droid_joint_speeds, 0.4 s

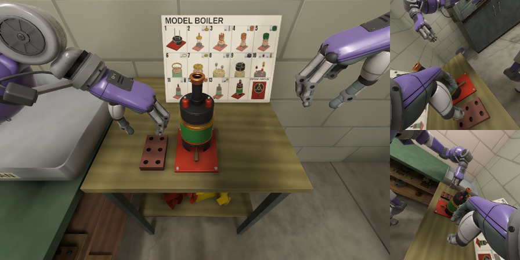R joints 137 75 -83 112 123 -78 -34, 422 -231 233, 0 0 -100, 26 97 0, 31, tips 15 24 125, 24 70 126, 6 70 125, -10 40 66. L joints 95 54 -49 120 99 -78 -28, 432 115 142, 8 0 -100, -5 100 0, 50, tips 15 -14 125, 23 -79 125, 6 -79 125, -10 -40 66. Torso joints 354. Base. Head 0 48. Camera 186 0 412, 67 0 -74, 0 -100 0

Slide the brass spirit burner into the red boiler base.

[0.00, 0.00, 0.00, 0.00, 0.00, 0.00, 0.00, 0.68, 0.000, 0.000, 0.000, 0.000, 0.000, 0.000, 0.000, 0.000, 0.000, 0.000, 0.000, 0.000, 0.27, 0.22, 0.15, -0.40, 0.34, -0.30, -0.07, 0.49, 0.000, 0.000, 0.000, 0.000, 0.000, 0.000, 0.000, 0.000, 0.000, 0.000, 0.000, 0.000, 0.001, 0.000, 0.000, 0.000, 0.00, 0.00]
